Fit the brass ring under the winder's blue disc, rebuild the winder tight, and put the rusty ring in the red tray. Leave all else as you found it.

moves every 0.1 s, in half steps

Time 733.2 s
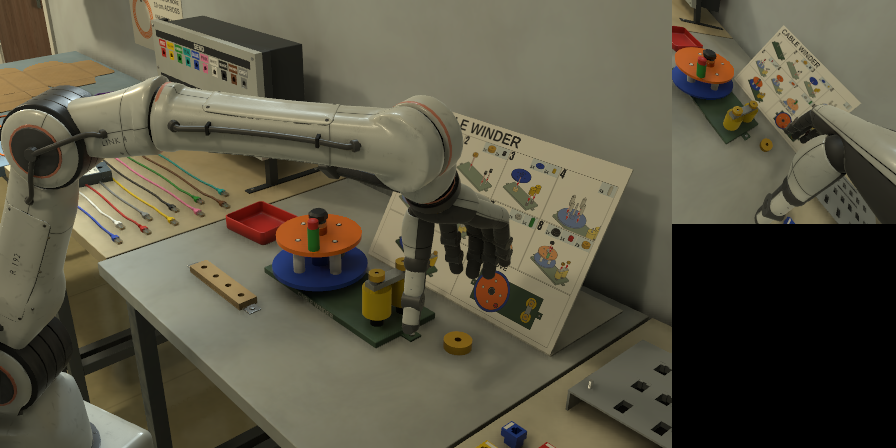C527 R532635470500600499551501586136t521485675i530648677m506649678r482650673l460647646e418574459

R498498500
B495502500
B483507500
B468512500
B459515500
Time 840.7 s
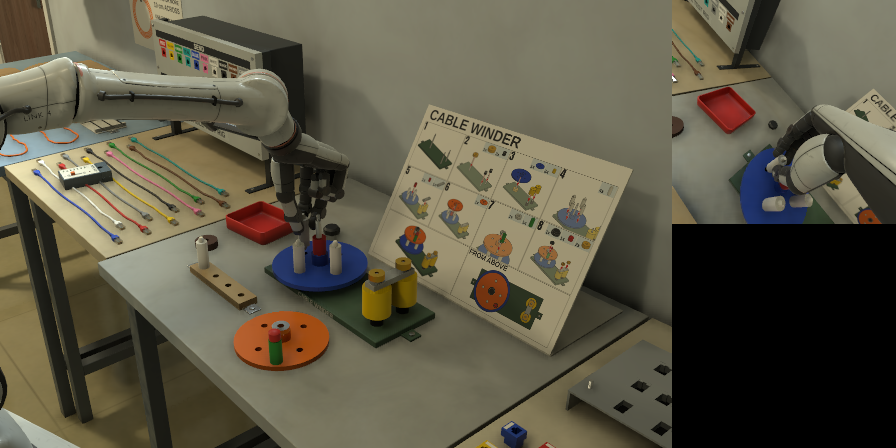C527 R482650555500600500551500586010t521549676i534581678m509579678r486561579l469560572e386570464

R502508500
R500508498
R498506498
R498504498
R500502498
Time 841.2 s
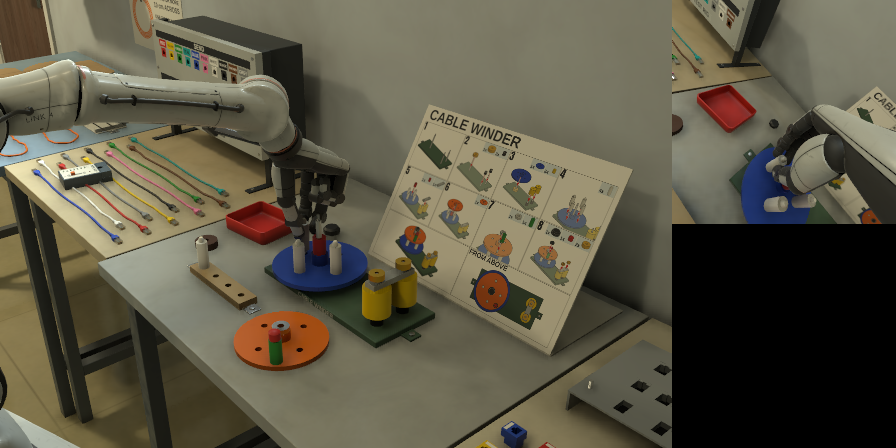C527 R482652555500600500551500586010t521549676i534581678m509579678r486561579l469560572e386570465

R500502498
hold
R498502500
hold
R500502498
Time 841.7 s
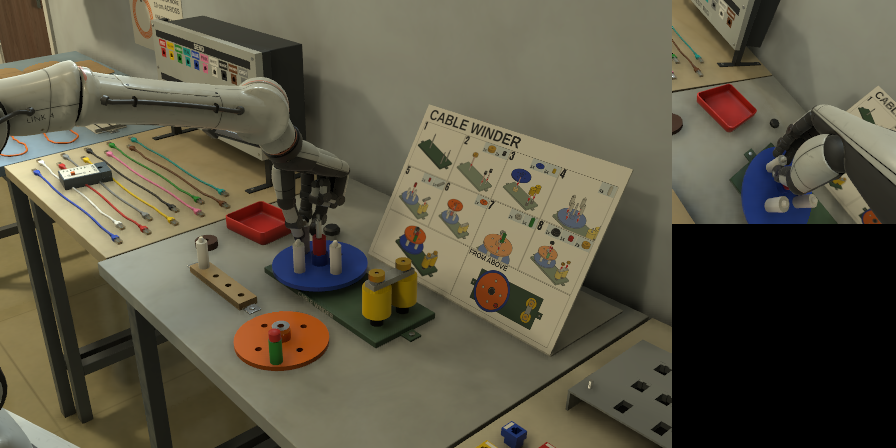C527 R482653556500600500551500586010t521549676i534581678m509579678r486561579l469560572e386570465

hold
R500502498
R498502498
R498504498
R500502500
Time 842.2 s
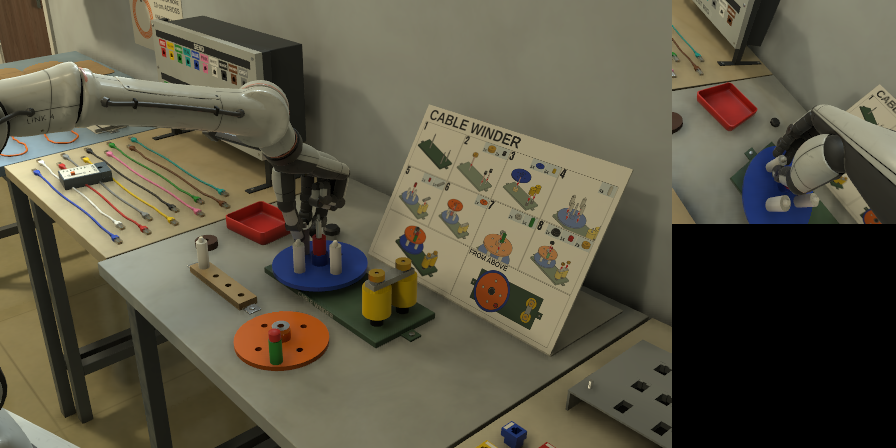C527 R482654555500600500551500586010t521549676i534581678m509579678r486561579l469560572e386570465

R500502500
hold
R500498498
hold
hold
Rt502510497
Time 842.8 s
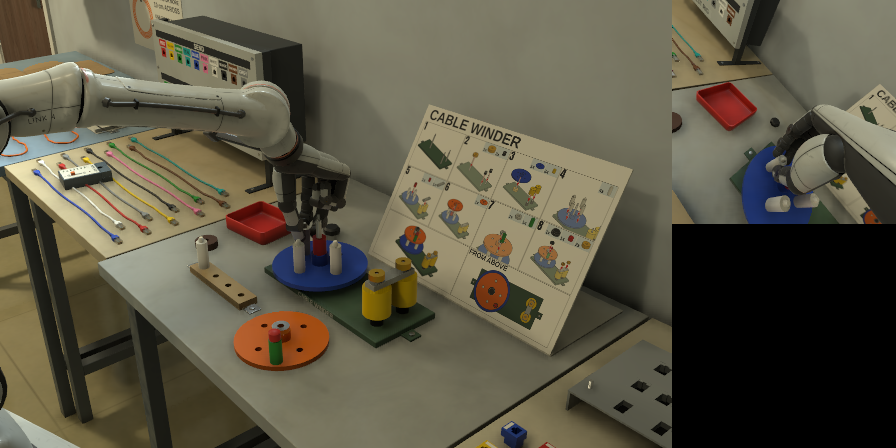C527 R483654555500600500551500586010t521549676i534581678m509579678r486561579l469560572e387570465

hold
hold
R498498498500498500500t501508498i499495499m500497499
Rt500503500i500498500m500499500
Rt500499500i500501500m500501500
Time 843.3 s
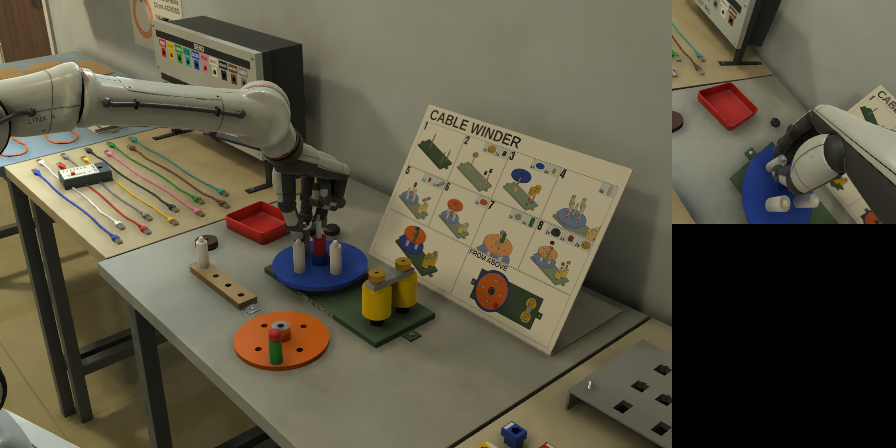C527 R482654555500600500551500586011t521548676i534581678m509579678r486561579l469560572e387570465

Rt500499500m500501500
Rt500498499i500502499m500502499
R498494500t500498500i500502500m500503500
R498472500t500494500i500507500m500508500r500499502l500499502
R498446498t500492500i499510500m500513500
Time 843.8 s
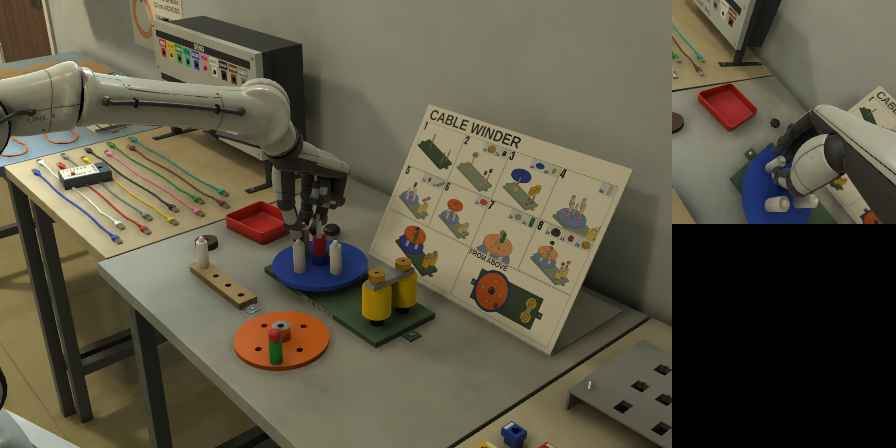C527 R482653556500600500551500586016t521546676i534584678m509582678r486561579l469560572e386570465

R493422497500496500500t500494500m500510500r500497508l501497507
R481412497500490500500t501498500r500498505l501498504
R455430496500474500500r500496506l501498508
R427460496500456500500r500499507
R408490495500444500500l501499506
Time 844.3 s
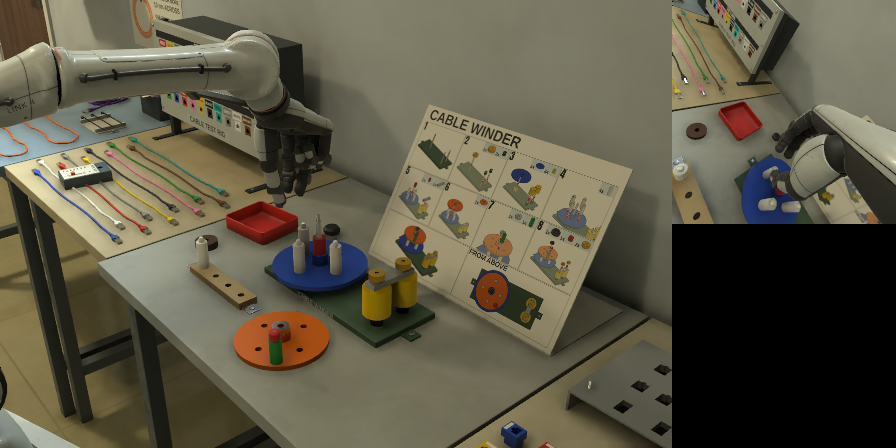C527 R473634555501600500533500594032t521540676i533593678m509593678r486556589l469556581e382569462

R398508492500438502500r500501505
R396516493501434504500
R396516495501434504500
R400524494499438504500
R408536495499444504500
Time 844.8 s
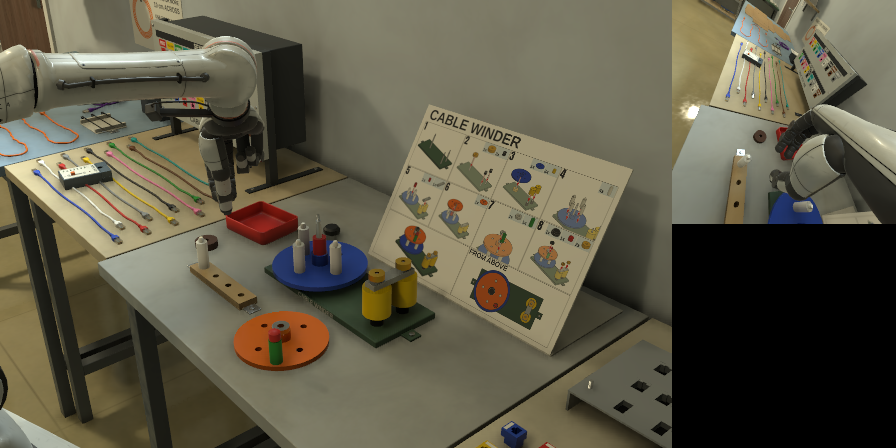C527 R446638553502600500475500597032t521540676i533593678m509593678r486557594l470555585e376568458

R437562495499460504500
R465582497499478504500
R486580498
R496562499500498502500
R500540498
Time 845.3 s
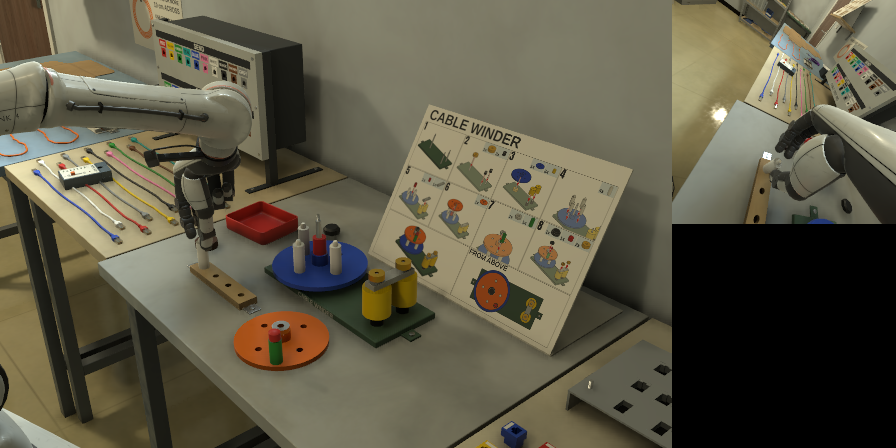C527 R436656553500600500456500590032t522540676i533593678m509593678r486557594l470555585e378569460

R500524498
R500508498
hold
hold
Rt500504500i500496500m500495500
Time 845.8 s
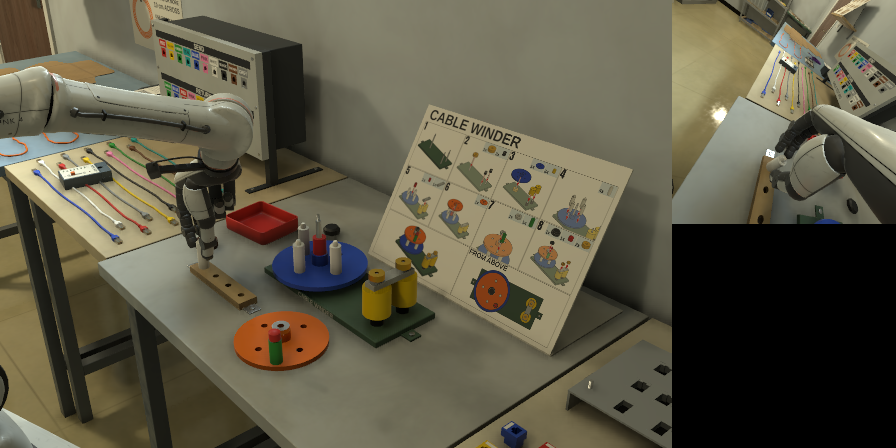C527 R436659553500600500456500590032t522540676i533593678m509593678r486557594l470555585e379569461

hold
Ri500496500m500494499
Rt500503500i500496500m500494499
Rt500503500i500496500m500495500
Rt500503500i500496500m500496500
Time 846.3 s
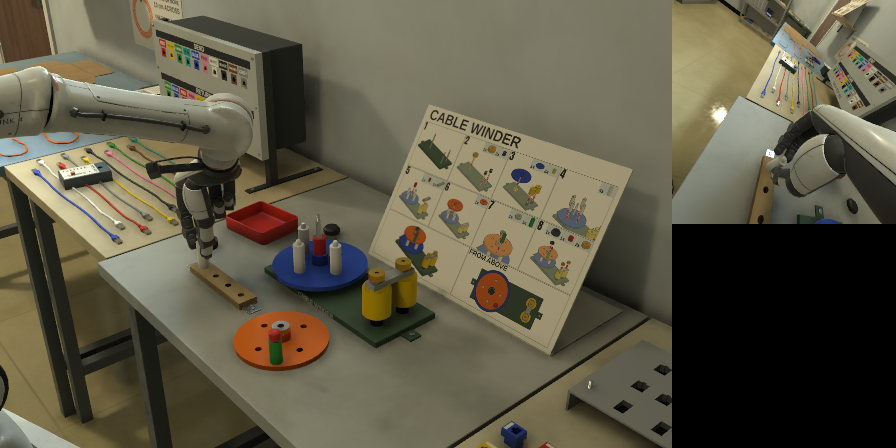C527 R436659553500600500456500590018t522546676i533586678m509584678r486557594l470555585e379569461

Rt499503500i500496500m500496500
Rt499503500i500496500m500495500
Rt500503500i500496500
Rt500499500i500495500m500501500
Rt500502500i500499500m500499500
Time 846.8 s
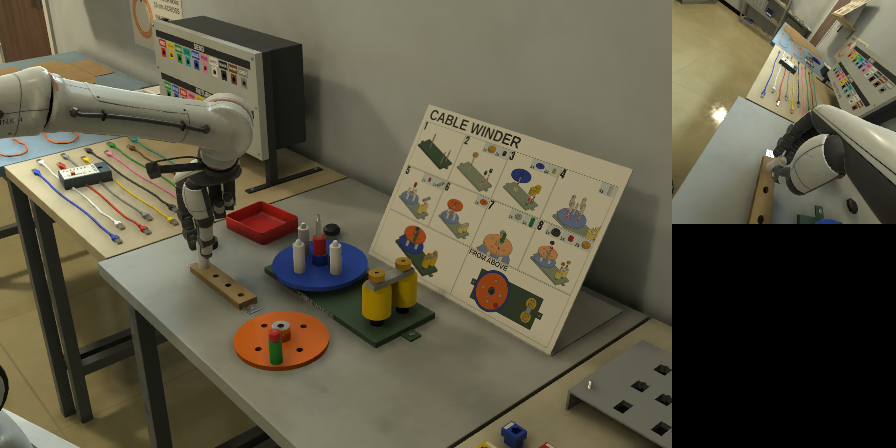C527 R436659553500600500456500590014t521546677i534582678m509581678r486557594l470555585e379569461

Rt501507498i499499499m500497498r500500498l500500498
Rt501510498i499499499r500500496l501500496
Rt501507498
R500496498t500507498i500496499r500500496l501501496
R500492498m500496499r499500496l501501496
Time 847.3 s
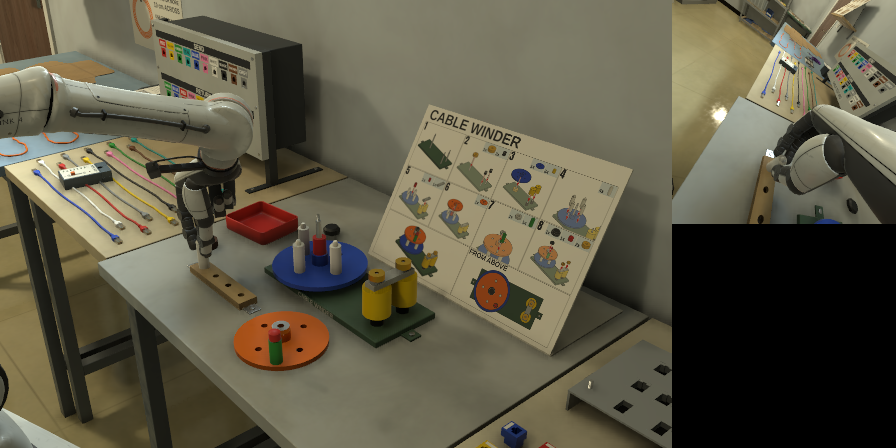C527 R436659553500600500456500590011t522549676i533583678m509580677r486557589l470556581e379569461

R500486500r499500496
R502480502r500501496l500501497
R519470507r500501496l500501497
R540460514
R562448523r500501496l500501497
